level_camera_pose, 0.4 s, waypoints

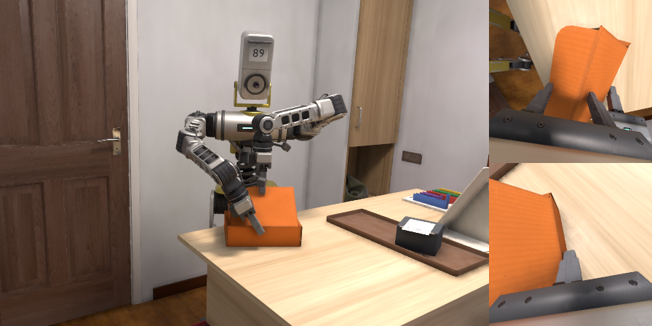R 63 447 1165, 54 84 4, 8 0 -100, 0. L 67 348 1301, 0 100 -1, 9 -2 -100, 66. Base. Camera 507, 1 20 98, 100 -4 0
R516612541554584504508500400000 L517587575500600499509498400066 B500500500

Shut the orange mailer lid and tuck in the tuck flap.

R516612542554584504508500400000 L517591574502598480508480402065
